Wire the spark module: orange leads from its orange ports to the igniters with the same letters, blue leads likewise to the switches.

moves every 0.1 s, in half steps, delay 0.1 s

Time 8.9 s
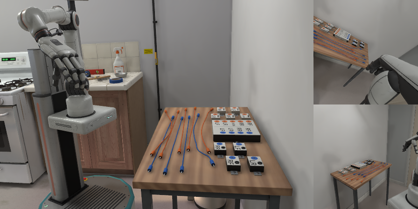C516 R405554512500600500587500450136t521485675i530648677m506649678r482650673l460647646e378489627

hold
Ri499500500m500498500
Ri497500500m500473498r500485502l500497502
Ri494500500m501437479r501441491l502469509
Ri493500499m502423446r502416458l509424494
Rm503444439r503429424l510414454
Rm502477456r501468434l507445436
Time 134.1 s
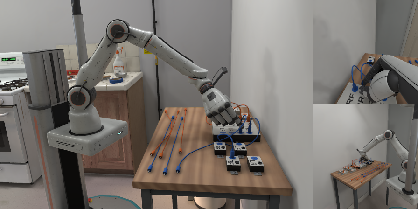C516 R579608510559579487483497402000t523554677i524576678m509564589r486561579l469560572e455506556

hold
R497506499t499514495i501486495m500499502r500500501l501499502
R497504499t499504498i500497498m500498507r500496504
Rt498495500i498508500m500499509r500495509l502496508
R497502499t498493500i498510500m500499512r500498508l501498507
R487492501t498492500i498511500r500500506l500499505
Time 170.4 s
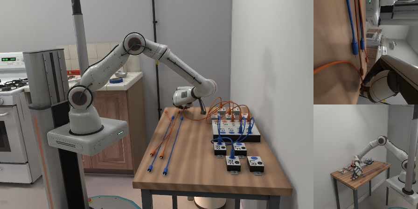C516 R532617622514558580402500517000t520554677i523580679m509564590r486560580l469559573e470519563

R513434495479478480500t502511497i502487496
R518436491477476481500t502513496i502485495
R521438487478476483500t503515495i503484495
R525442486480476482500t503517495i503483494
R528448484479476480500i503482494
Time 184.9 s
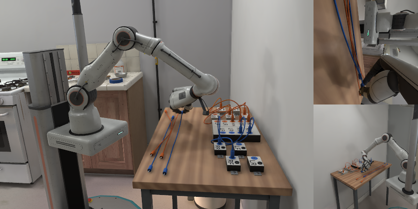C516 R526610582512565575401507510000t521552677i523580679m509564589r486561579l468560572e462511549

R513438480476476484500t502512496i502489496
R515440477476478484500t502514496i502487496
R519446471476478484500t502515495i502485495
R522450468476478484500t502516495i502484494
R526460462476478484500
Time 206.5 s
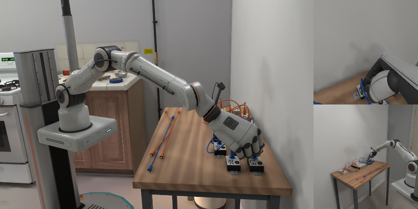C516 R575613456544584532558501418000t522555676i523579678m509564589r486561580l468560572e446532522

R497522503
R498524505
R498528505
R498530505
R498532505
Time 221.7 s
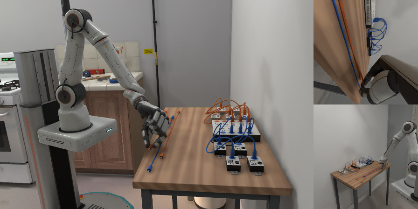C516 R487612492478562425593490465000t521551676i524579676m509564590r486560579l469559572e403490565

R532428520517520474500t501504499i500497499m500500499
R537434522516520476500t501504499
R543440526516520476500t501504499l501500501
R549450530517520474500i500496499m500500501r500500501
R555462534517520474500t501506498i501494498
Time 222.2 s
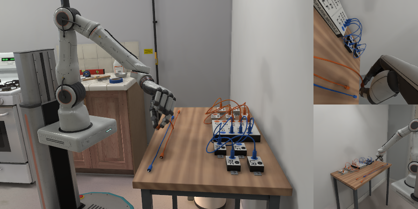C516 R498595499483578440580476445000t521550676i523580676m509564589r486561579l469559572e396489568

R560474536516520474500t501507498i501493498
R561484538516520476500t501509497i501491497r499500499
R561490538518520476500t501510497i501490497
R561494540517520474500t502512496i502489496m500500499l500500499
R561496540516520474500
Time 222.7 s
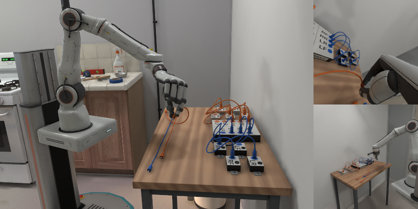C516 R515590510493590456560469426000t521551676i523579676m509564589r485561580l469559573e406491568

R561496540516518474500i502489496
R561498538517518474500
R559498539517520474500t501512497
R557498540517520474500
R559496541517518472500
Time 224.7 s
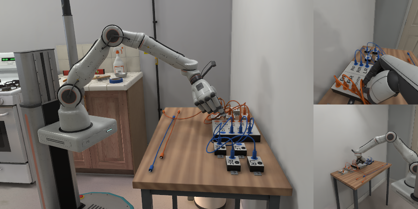C516 R571607547555583490483500402000t520552676i523579677m509564589r485561579l468559572e444511576

Rm500500501l501500501
Rt501506499i500496499r500500501
hold
R497496497
hold
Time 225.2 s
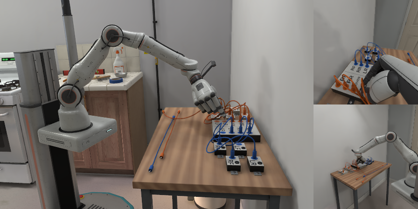C516 R571607547555583490483500401000t520552677i523581678m509564589r485561580l469559573e444511576

hold
hold
hold
R496498501
R497500503496500500500t502508498i501493498
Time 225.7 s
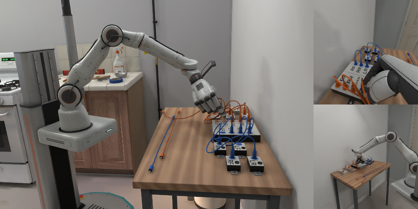C516 R571607546555583490483500402000t520552677i523581678m509564589r485561580l469559573e444510576

R498502505492500501500
R497508503r500501499
R496510501496500501500i501492498
R500506504l501500499
R503500514t501508498
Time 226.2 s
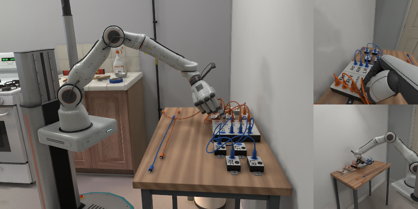C516 R570609547554583486483495402000t521553677i523581678m509564589r486561580l469559573e446512578

R505496517
R504496516
R498498501t501509497
R492500486
R491498484
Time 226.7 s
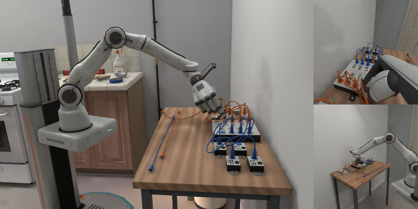C516 R571609550554583486483495402000t520553677i523581678m509564589r486561579l469559572e447513578

hold
R497500499
R498504501
R497506499
R497506499
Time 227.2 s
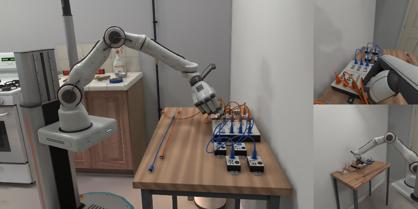C516 R571610548554583487483495402000t520553676i523581678m509564589r486561579l469559572e446513578

R497510499t502510497i501491497
R496514500t502512497i502489497
R496514500t501513496i502487496
Rt501515495i503485495
Rt501516495i503483494
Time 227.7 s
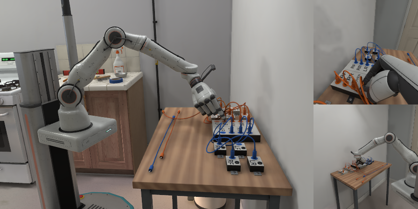C516 R571611548554583486483495402000t523555676i523581678m509564589r486561579l469559572e447513578

Rt501517494i503481493
Rt501521492i503478491
R496510501t502529488i505470487
R494510502t502530488i505469487
R494514502
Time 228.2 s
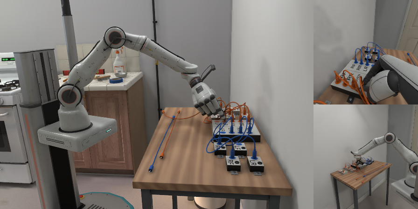C516 R571611548554583486483495402000t523556676i523581678m509564589r486561579l469559572e447513578

R496516501
R497518499i503468486m500500499
R497518497
R495522498
R495524498
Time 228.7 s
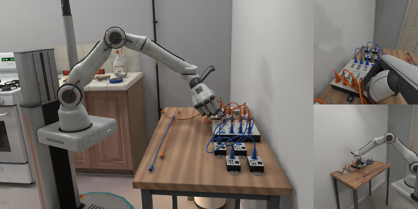C516 R570612548555582486483495402000t522556676i523580678m509564589r486561579l469559572e447513578

R496526500
R496528500
R497528497501500502500
R495520498
R497512499
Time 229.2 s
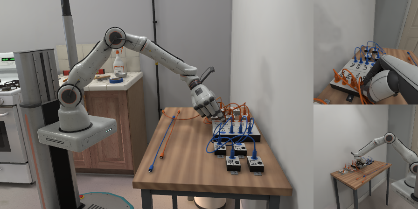C516 R570613548556582486483495402000t524556676i523580678m509564589r486561579l469559572e447513578

R497502499
R497500499
hold
hold
R497500499t501527489i505473488m500500502r500499501l500500501
Rt500513495i503486494m500500505r500500504l501500504
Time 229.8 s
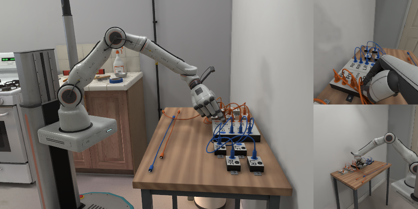C516 R570613548555583486483495402000t523556676i523580678m509564589r486561579l469559572e447513578

R497498499t498496499i500501499m500500509r500495508l501497509
R496494500t498491500i499506500m500499509r500497512l501497510
R486484501503500501500t498490501i499507501
R473472507503502503500i499506501m499500503r500500506l501499504
R463458510510510509500i500502500m499500503
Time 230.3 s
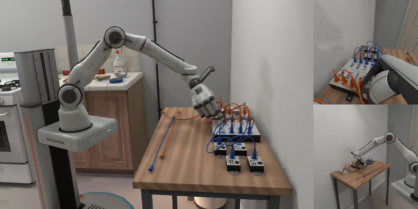C516 R568611549554583487483496402006t521547676i522586678m509563599r486557592l469556583e444511578

R461450516517516517500m500500503
R464444523521518520500m500500503
R466444529523520521500t500501500m500500503
R466446533524520523500
R463452536524518523500m500499502
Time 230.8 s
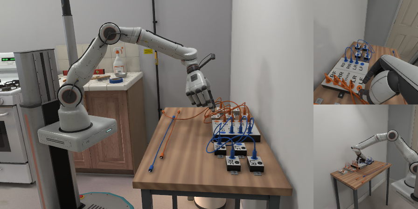C516 R558598555539592495467509406008t521546677i522587678m509563604r486557594l470555584e441508578

R459464542524518523500
R456474546524520523500
R453484549524520523500
R453492549524520523500
R451496550524520523500
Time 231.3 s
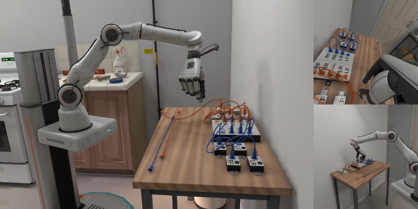C516 R546590569520597510447519417007t521546677i522587678m509562605r486557594l470555584e444511578

R450498548524518523500
R449500546526518522500
R452500547526520522500
R452502547524520523500
R448502549524520523500
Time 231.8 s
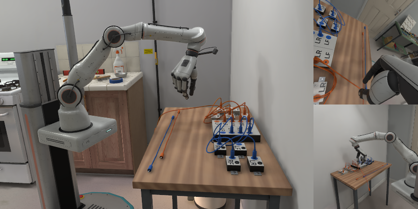C516 R532590583505596529429524434007t521546677i522587678m509562605r486557594l470555584e446512577

R448502547524520523500
R448502547524520523500
R450506548524518523500
R449508546524518523500
R449514546527520524500
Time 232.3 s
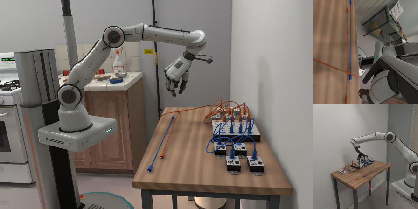C516 R519591598495587549414521453007t521546677i522587678m509562605r486557594l470555584e446512575

R449520546526520522500
R452532543524520523500
R455542537524520523500
R461552531524520523500
R465558527524520523500
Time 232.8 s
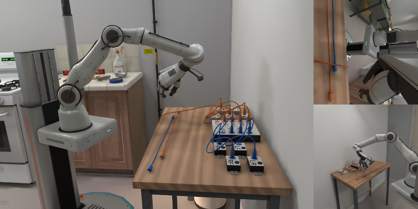C516 R506599611490572568404510475007t521546677i522587678m509562605r486557594l470555584e446512573

R472564522523520521500
R476566516523518519500
R484558509516512513500
R492544501509508507500
R496522500
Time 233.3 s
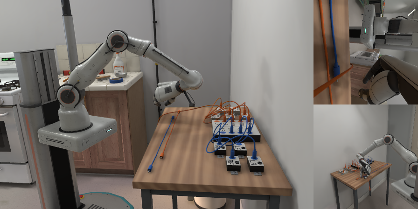C516 R501614617490557582401497490007t521546677i522587678m509562605r486557594l470555584e453519570

R497506499
hold
hold
R490484502497496497500
R483468507491492493500
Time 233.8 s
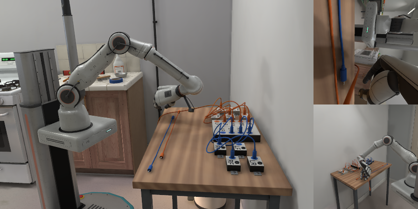C516 R500615617490557582401497490007t521546677i522587678m509562605r486557594l470555584e452518570

R478462509482488488500
R477466507476484484500
R471474503476480482500
R468482500475480480500
R466490496473480481500
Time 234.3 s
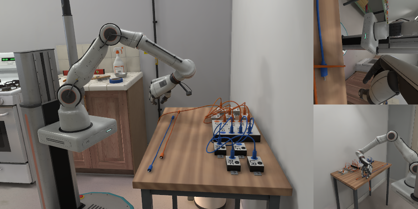C516 R494608617490574567404510475007t521546677i522587678m509562605r486557594l470555584e439507576

R465496494473480481500
R465504494474480483500
R467510494474480483500
R472516494473480481500
R475520493473480481500
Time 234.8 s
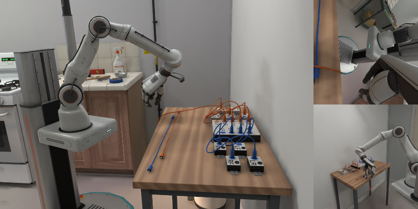C516 R486611615494590544413517454007t521546677i522587678m509562605r486557594l470555584e426499581

R480522493474480483500
R483524494474480483500
R485528495473480481500
R487530494473482481500
R489530494473482481500
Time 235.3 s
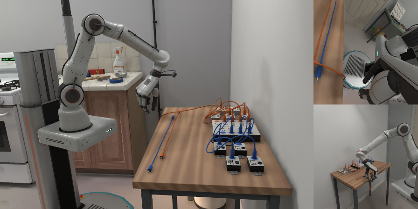C516 R482619612505598520427517434007t521546677i522587678m509562605r486557594l470555584e420497586

R491530495473480481500
R491530495475480480500
R492532497475480480500
R494532496473480481500
R494532496473482481500
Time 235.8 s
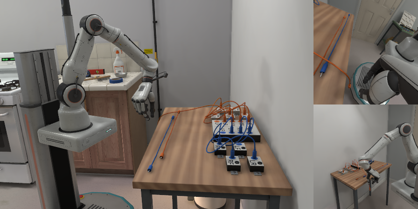C516 R481629610522598497445510417007t521546677i522587678m509562605r486557594l470555584e418498593

R493534494475482480500
R493536494476482482500
R496542491481486486500
R497548488490492491500
R498532490496496495500
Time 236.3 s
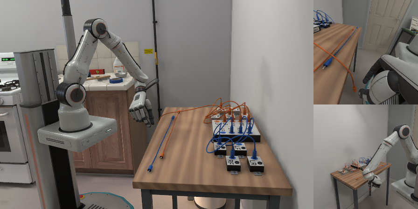C516 R481640607537591483458500409007t521546677i522587678m509562605r486557594l470555584e420503604

hold
hold
R500498500501500502500
hold
R499498498
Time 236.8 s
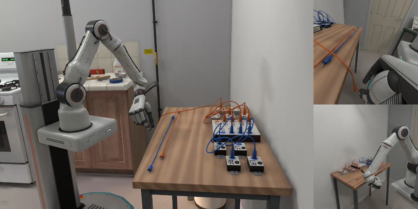C516 R481641607538591483458500409007t521546677i522587678m509562605r486557594l470555584e421504604

hold
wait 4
R502500499
hold
hold
hold
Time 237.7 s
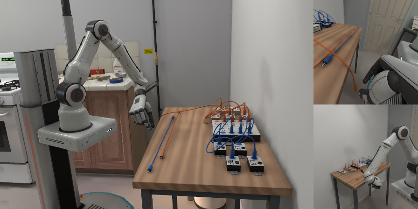C516 R482641607537591483458500409007t521546677i522587678m509562605r486557594l470555584e421504604

R512514493
R525528488
R529532486501500502500
R525526488
R518520491
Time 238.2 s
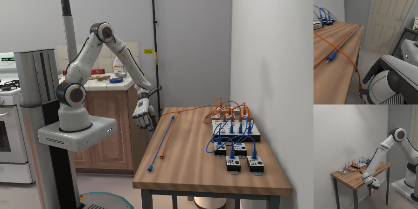C516 R487647604536592483458500409007t521546677i522587678m509562605r486557594l470555584e427508606

R510512494
R504504499
hold
hold
R499498498
Rt500503500i500498500
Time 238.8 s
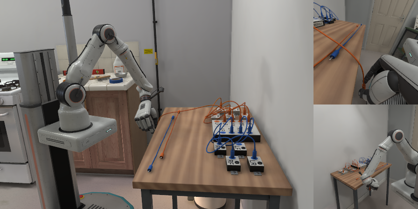C516 R489649604537591483458500409007t521546677i522587678m509562605r486557594l470555584e429509607

Rt500505500i500496500
Rt500505500
Rt500505500i500496500
Rt500505500i500496500
Rt500503499i500498499
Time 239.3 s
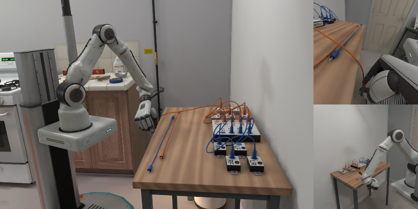C516 R489649604537591483458500409000t521552677i522583678m509562605r486557594l470555584e429509607

Rt500508497i501492497m500500497r500500497l500501498
Rt501513495i502487495m500499495r500500496l501500496
Rt501514495i502487495r500500496l501501496
Ri502486496m500500495r500500496l501501496
R499500498m500500495r500500496l501501496
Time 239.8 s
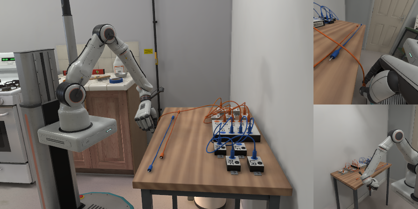C516 R489649604537591483458500409000t521553676i523582677m509561600r486557589l470556580e429509607

Rr500501496
Rm500500496r500501496l500501497
Rt502514496m500500496r500501496l500501497
hold
R497496499m500500496r499501497l500501497
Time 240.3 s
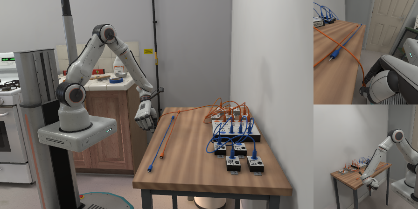C516 R489649603537591483458500409000t521553676i523582678m509562594r486558583l470558575e429509607

R497482499
R496464500i502487495m500501497r499502498
R494442500499498498500
R493422499499496496500m500502498r500502498l500501499
R491406499499496496500
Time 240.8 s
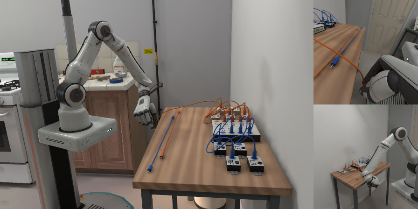C516 R488637604538591484460500408000t521553676i523582678m509563590r486560580l469559573e422503601

R491398499499496496500
R495396498499496496500
R503398497497496497500
R515398494496494495500
R527402491498494494500
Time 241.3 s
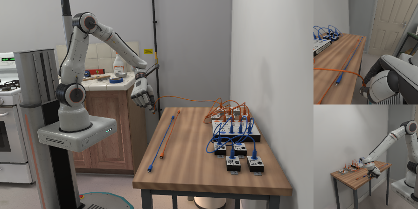C516 R488609603542590485465501406000t521553676i523582678m509564589r486560579l469560572e407493589

R547412488498496494500
R567424484496496495500
R584444479496496495500
R594466477498496494500
R601482477498494494500
